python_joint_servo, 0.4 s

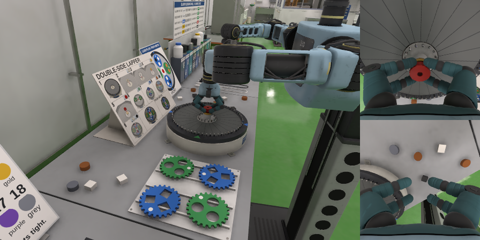R joints 71 88 -70 134 -89 91 3, 342 -311 153, 0 1 -100, -72 -69 0, 26, tips 19 -21 109, 19 21 109, -19 21 109, -19 -21 109. L joints 91 13 -101 97 -91 80 84, 403 -26 88, -1 0 -100, 100 0 -1, 10, tips 19 13 108, 19 -13 108, -19 -13 108, -19 13 108. Torso joints 685. Base. Camera 376 834 503, 14 -87 -47, -98 -17 3
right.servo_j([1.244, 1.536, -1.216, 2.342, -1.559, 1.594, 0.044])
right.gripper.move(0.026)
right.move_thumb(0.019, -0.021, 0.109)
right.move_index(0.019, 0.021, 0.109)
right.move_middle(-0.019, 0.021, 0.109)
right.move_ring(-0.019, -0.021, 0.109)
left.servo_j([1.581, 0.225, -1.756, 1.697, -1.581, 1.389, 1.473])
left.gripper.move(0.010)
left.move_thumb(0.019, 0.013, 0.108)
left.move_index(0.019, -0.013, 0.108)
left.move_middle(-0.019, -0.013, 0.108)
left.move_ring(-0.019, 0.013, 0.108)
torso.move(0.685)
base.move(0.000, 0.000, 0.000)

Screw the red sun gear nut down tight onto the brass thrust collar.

right.move_middle(-0.019, 0.020, 0.109)
left.servo_j([1.581, 0.224, -1.753, 1.698, -1.586, 1.393, 0.427])
left.gripper.move(0.000)
left.move_thumb(0.019, 0.012, 0.107)
left.move_index(0.019, -0.010, 0.105)
left.move_middle(-0.019, -0.010, 0.106)
left.move_ring(-0.019, 0.009, 0.106)
base.move(0.000, 0.000, 0.001)
